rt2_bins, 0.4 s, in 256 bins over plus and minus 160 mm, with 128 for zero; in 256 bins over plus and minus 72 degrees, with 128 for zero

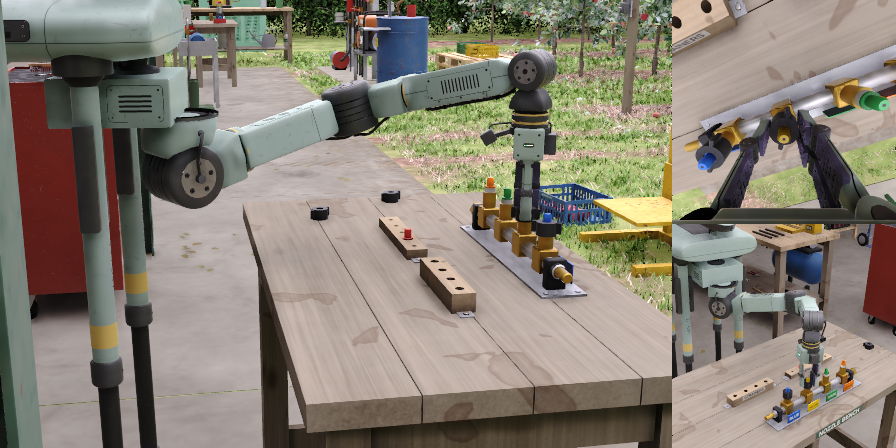R 835 29 111, 0 0 -100, 22 98 0, 33. Base. Camera 473 -1619 518, 1 97 -26, 100 -1 -1

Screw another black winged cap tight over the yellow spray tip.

0 128 129 128 128 128 129 160 128 128 128
